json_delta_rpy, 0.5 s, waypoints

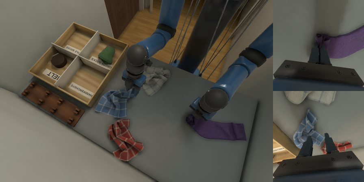R 442 -274 116, 24 -5 -97, 23 97 1, 39. L 423 56 36, 2 4 -100, 46 89 4, 8. Base. Camera 660 -139 731, -33 -17 -93, -36 93 -4

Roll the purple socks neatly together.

{"right": {"position": {"x": -0.1, "y": -0.1, "z": 0.1}}, "left": {"position": {"x": 9.3, "y": 18.2, "z": 16.4}, "rotation": {"roll": -14.9, "pitch": 7.6, "yaw": -0.9}, "grip": 0.05}}
